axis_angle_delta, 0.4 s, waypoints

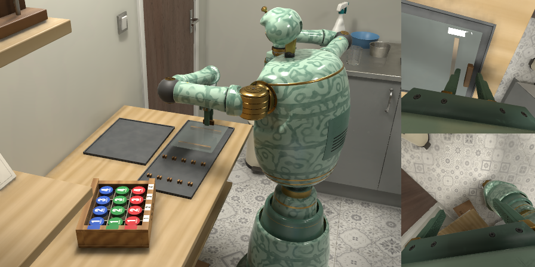R 341 -353 990, 0 0 -100, -100 8 0, 110. L 427 51 891, -1 0 -100, 33 -94 -1, 36. Base. Camera -695 1463 1820, 56 -68 -48, -77 -64 1

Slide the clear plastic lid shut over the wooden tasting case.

right position: 0.0 0.0 0.0
left position: 0.0 0.0 -0.3; rotation: -0.47 0.83 0.30 0.1; gripper: 0.0
